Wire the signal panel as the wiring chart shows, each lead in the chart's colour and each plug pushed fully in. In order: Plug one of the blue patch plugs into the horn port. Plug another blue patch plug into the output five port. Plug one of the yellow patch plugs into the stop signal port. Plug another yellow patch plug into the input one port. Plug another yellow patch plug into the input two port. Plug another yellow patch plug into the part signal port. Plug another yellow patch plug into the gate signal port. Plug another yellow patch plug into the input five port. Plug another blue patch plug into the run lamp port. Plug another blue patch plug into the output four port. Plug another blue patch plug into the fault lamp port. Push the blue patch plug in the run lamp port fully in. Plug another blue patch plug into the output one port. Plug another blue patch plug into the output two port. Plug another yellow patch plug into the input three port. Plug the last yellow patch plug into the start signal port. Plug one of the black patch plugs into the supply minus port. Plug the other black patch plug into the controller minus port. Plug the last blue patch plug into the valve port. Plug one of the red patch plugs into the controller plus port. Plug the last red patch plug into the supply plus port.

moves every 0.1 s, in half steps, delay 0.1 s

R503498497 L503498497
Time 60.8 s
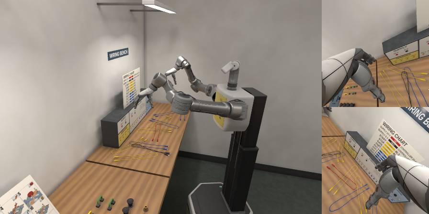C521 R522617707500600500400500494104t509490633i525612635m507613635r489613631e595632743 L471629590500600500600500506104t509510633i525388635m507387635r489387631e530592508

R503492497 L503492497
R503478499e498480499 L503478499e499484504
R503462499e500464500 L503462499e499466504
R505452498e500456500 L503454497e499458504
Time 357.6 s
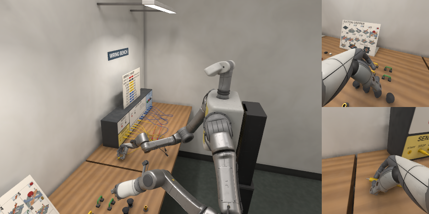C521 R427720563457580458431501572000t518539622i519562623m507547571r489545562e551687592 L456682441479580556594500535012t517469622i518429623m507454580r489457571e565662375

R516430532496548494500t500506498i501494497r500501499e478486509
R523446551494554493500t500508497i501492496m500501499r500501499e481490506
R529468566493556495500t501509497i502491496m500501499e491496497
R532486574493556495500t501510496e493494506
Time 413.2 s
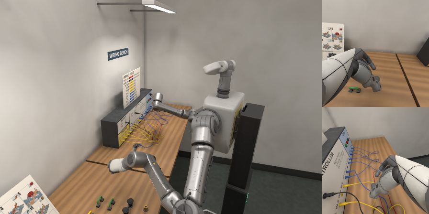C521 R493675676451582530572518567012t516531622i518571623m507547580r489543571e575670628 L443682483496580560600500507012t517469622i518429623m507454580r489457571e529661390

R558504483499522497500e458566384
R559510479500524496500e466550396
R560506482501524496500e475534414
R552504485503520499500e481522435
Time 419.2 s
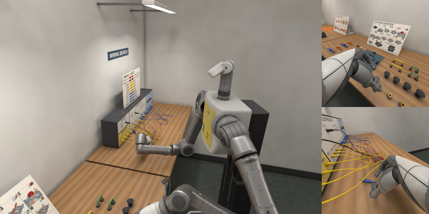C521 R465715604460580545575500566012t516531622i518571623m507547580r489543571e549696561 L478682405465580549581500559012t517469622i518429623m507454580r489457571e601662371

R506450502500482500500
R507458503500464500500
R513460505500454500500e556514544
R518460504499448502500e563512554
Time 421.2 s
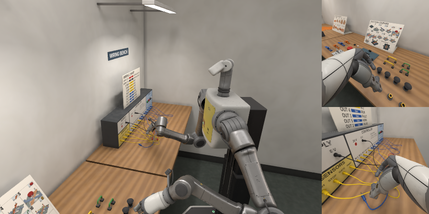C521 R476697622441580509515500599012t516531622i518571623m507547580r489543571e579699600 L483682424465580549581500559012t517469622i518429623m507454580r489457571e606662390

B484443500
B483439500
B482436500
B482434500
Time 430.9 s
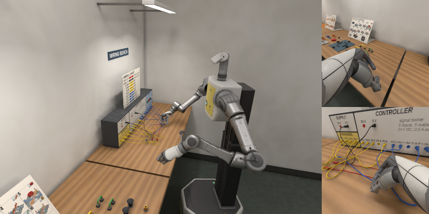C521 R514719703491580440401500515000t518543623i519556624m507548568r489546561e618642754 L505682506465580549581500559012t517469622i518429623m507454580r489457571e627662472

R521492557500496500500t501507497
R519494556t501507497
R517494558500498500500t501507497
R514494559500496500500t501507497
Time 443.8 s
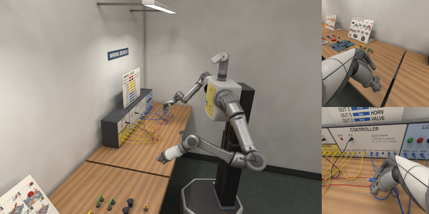C521 R518698725478580445413509548000t518539622i519561623m507549567r489547560e628614760 L505682506465580549581500559012t517469622i518429623m507454580r489457571e627661472

R532500614497552497500e561506484
R521502617498552495500
R502506614498552495500t501512496
R484512611497552497500t501512496
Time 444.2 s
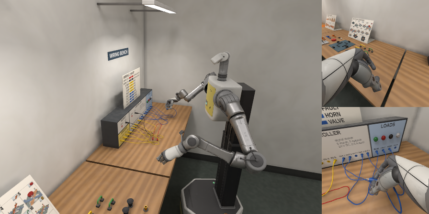C521 R523698750461580455438513577000t518540622i519561623m507549567r489547560e636615757 L505682506465580549581500559012t517469622i518429623m507454580r489457571e627662472

R468514610497552497500t501511496e469534503
R458518606497552497500t501511495e450536507
R454518605497554497500t501511495e442542506
R453516604499554497500t501511496e437548502
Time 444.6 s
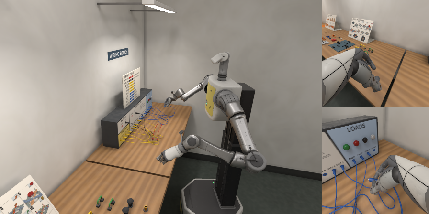C521 R513702777447580472476518595000t518539622i519561623m507549567r489547560e627623759 L505682506465580548581500559012t517469622i518429623m507454580r489457571e627662472

R451516601498552499500t501511496e430552499
R451516601496552499500t501511496
R447522597496552499500t501512496
R439526590498552499500t501511496
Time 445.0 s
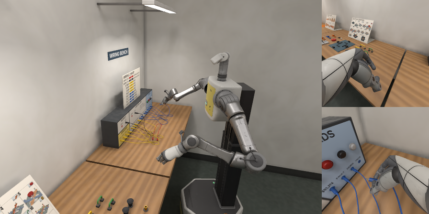C521 R501706801440580490513522597000t518539622i519561623m507549567r489547560e610634758 L505682506465580548581500559012t517469622i518429623m507454580r489457571e627662472

R436530568498538499500t501511496
R439532543500518500500t501512496
R453528523t501512496
R468518512t501512496
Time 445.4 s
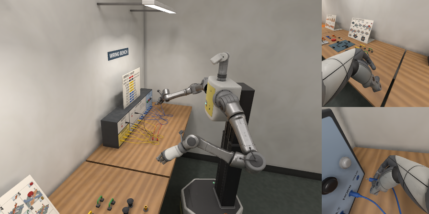C521 R489712812439580499529524593000t518540622i519561623m507549567r489547560e590646752 L505682506465580548581500559012t517469622i518429623m507454580r489457571e627662472

R482510504t501511495
R489506500t501511495
Rt501510496i502490495
Rt500506498i501494497
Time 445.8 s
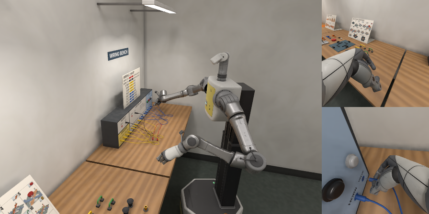C521 R485714813440580500529523593000t518539622i519561623m507549567r489547560e586648750 L505682506465580548581500559012t517469622i518429623m507454580r489457571e627662472

Rt500505499i501495498
Rt500505499m500500501
Rt500505498
Rt500505498
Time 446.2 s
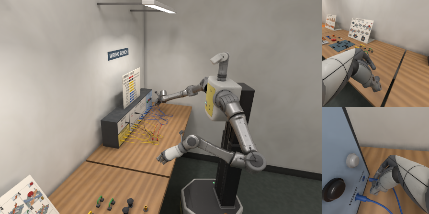C521 R485715813439580500529523593000t518539623i519562624m507549568r489547560e586648750 L505682506465580548581500559012t517469622i518429623m507454580r489457571e627662472

hold
R501496498501500498500e493492502
R499496497500498496500
R496494499
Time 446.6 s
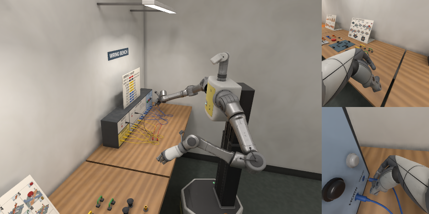C521 R485714813440580500530522593000t518539622i519562624m507549568r489547560e585647750 L505682506465580548581500559012t517469622i518429623m507454580r489457571e627661472

R494496498
R494496500
R493496502
R496496500
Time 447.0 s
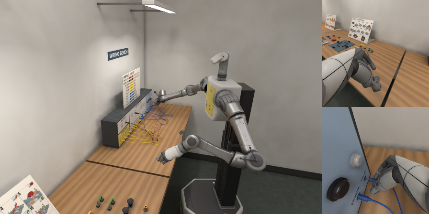C521 R483714813441581499529522593000t518539622i519562624m507549568r489547560e583647750 L505682506465580548581500559012t517469622i518429623m507454580r489457571e627662472

R498498499
hold
hold
hold
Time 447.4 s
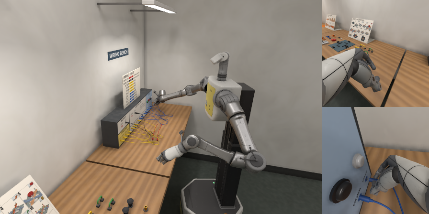C521 R483714813441581499529522593000t518539622i519562624m507549568r489547560e582647750 L505682506465580548581500559012t517469622i518429623m507454580r489457571e627662472

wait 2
R499496497
hold
Rt500506498i501494497
Rt500507498i501492497
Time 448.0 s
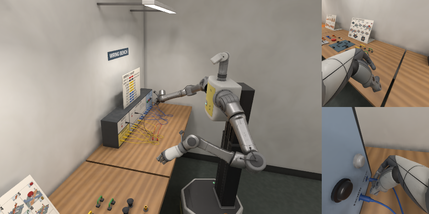C521 R483714813441581499529522593000t518539622i519561624m507549568r489547560e582647750 L505682506465580548581500559012t517469622i518429623m507454580r489457571e627662472

Rt500509497i501491495
Rt501515494i503485492r500499501
Rt502523489i505478486m500500501
R498498499t502523489m500499500
R496498499t501518493i503484491m500500499r500501499
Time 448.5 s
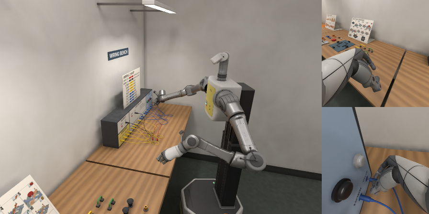C521 R482714813441581499529522593000t518540622i519560623m507548569r489546561e581647749 L505682506465580548581500559012t517469622i518429623m507454580r489457571e627662472

R494498500t501517493
R491498501t501520492i503481489
R487496500500500500500t502522490i502479487
R485496501t503524488i503477485
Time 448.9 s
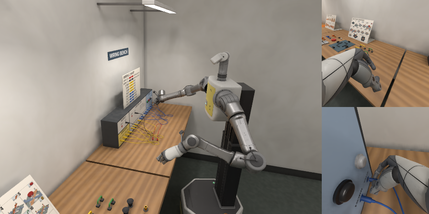C521 R481714814441581499530522593000t518540622i521560623m507549568r489547560e579647749 L505682506465580548581500559012t517469622i518429623m507454580r489457571e627662472

R485498501t503526487i504476484
R489498502t503526487
R491496501t503526487
Rt503526487
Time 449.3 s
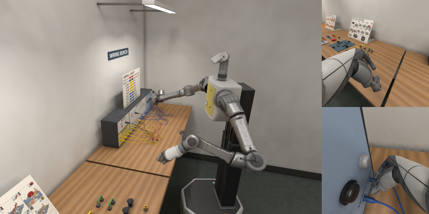C521 R480714814441581499530522593000t518540622i519560623m507549568r489547560e577647748 L505682506465580549581500559012t517469622i518429623m507454580r489457571e627662472

Rt503526487
Rt503526487
Rt503526487
Rt503526487
Rt503525488i505478485
R494496500t501512495i502488494
R496496499t500499500i500499500
R499496497i500501500
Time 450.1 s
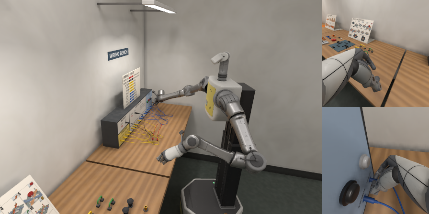C521 R480714814441581499529522593000t518539622i519561623m507549568r489547560e578647748 L505682506465580548581500559012t517469622i518429623m507454580r489457571e627662472

Rt500499500
R503496497t500499500i500500499
R503494497t500498500i500501500
R506480500t499495500i499505500m500500501r500499501
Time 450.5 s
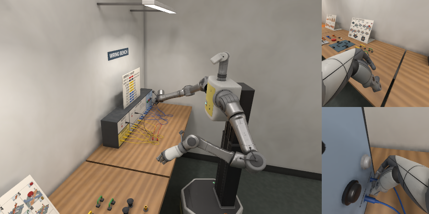C521 R479714814441581499529522593002t518538622i519563623m507549568r489547560e578647748 L505682506465580548581500559012t517469622i518429623m507454580r489457571e627662472

R514462503t499493500i499509500m500499506r500498505
R532450501500498500500i499507500r500497507
R551444494500492500500m500500506r500498507e571452537
R570452484500478500500m500500506r500499506e595436542
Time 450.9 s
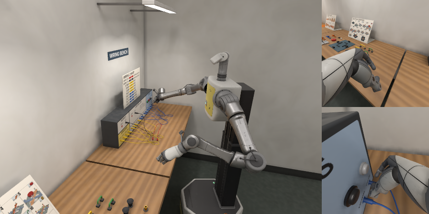C521 R486704814441581498527522594012t516531622i518571623m507548574r489544567e588640754 L505682506465580549581500559012t517469622i518429623m507454580r489457571e627661472

R582462475498462499500m500499506
R589472473498454499500i500499500
R591480472498450499500r500500501
R593486473498450499500e575398515
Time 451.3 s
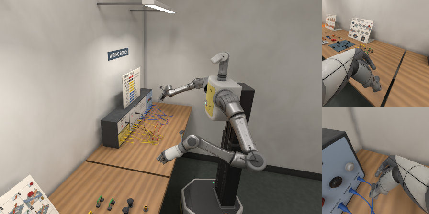C521 R502699809444581483502521598012t516531622i518571623m507547580r489543571e611623761 L505682506465580549581500559012t517469622i518429623m507454580r489457571e627662472

R593490475497450501500e552394511
R582492480497456501500e528398504
R566494484498464499500e504414501 Le500498500
R543496488498476499500e491444501
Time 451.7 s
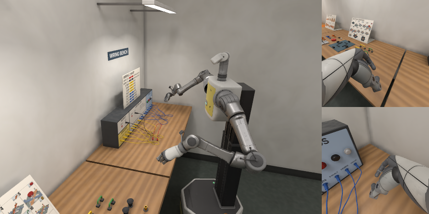C521 R520697803453581465469522593012t516531622i518571624m507547580r489543571e619603762 L505682506465580549581500559012t517469622i518429623m507454580r489457571e627661472

Re489470500
R505498498
hold
hold
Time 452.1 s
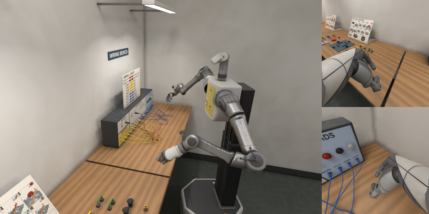C521 R524697802456581461463523590012t516531622i518571624m507547580r489543571e618600762 L505682506465580548581500559012t517469622i518429623m507454580r489457571e627662472

hold
hold
R504498500
hold
hold
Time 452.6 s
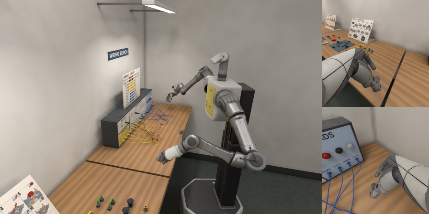C521 R524697802456581461463523590012t516531622i518571624m507547580r489543571e618600762 L505682506465580548581500559012t517469622i518429623m507454580r489457571e627662472

hold
B500503499
B501510495
B503520491
R503492493 B505531486
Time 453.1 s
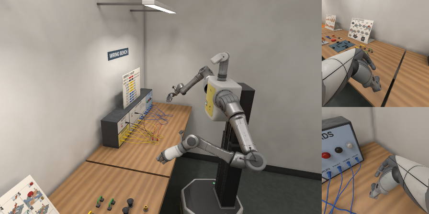C521 R526698801455581461464523590012t516531622i518571624m507547580r489543571e620599757 L504681505465580549582500558012t517469622i518429623m507454580r489457571e625661467

B507540482
B508547479
B509554476
B510560473
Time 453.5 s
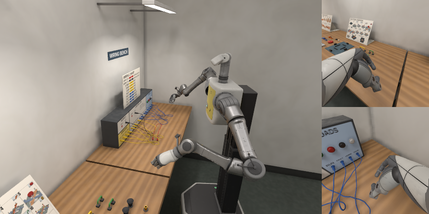C521 R534697787453581464469523592012t516531622i518571624m507547580r489543571e626599737 L495682493468580551585500553012t517469622i518429623m507454580r489457571e613661447

B510563471
B511565471
B511565471
B511564471
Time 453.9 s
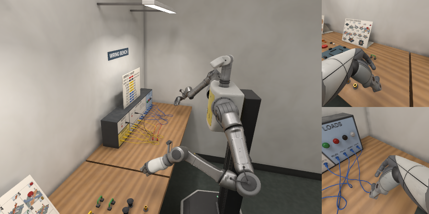C521 R547697763450581469478523595012t516531622i518571624m507547580r489543571e633599708 L479682474473580554590500544012t517469622i518429623m507454580r489457571e593661420

B510561472
B509556474
B508550477
B507543481
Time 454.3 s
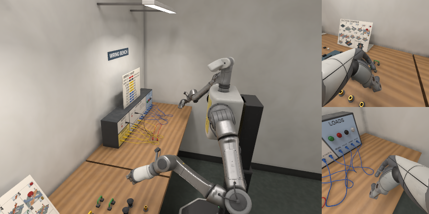C521 R555697746448581473485522596012t516531622i518571624m507547580r489543571e637599682 L466682463478580556593500538012t517469622i518429623m507454580r489457571e574662399

B506535485
B504525489
B502514493
hold
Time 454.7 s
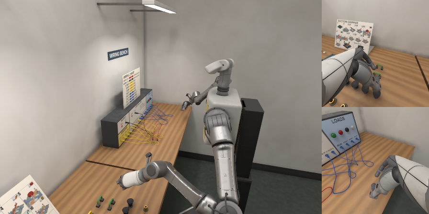C521 R559696734447581476490522597012t516531622i518571624m507547580r489543571e638600670 L457682455480580557594500534012t517469622i518429623m507454580r489457571e565661389

hold
hold
hold
hold
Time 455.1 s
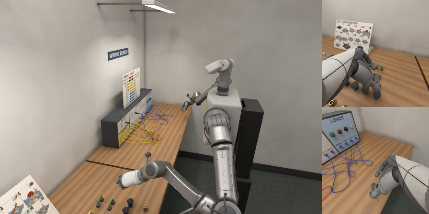C521 R560698735447581475490523597012t516531622i518571624m507547580r489543571e638599670 L458681457480580556594500534012t517469622i518429623m507454580r489457571e565662389

hold
hold
hold
hold
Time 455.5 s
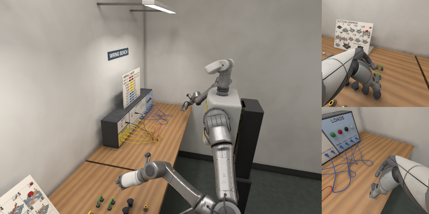C521 R559697735447581475489523597012t516531622i518571624m507547580r489543571e638599670 L458682456480580556594500534012t517469622i518429623m507454580r489457571e565662389

hold
R486496475502490501500
R469496452504478501500
R454496434506468502500
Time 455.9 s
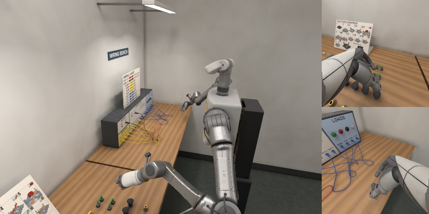C521 R556697730449581472482521596012t516531622i518571624m507547580r489543571e638600670 L458682456480580556594500534012t517469622i518429623m507454580r489457571e565662389

R445494420505462504500
R436496408505456504500
R430496401504452506500
R429494399504452506500
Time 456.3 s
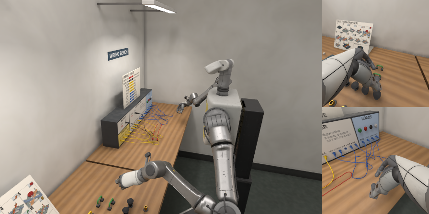C521 R544697714456581462456517588012t516531622i518571624m507547580r489543571e635599671 L458682456480580556594500534012t517469622i518429623m507454580r489457571e565662389

R429494399504452506500
R431494399504452508500
R433494405504452508500
R433494405504452508500e441504516
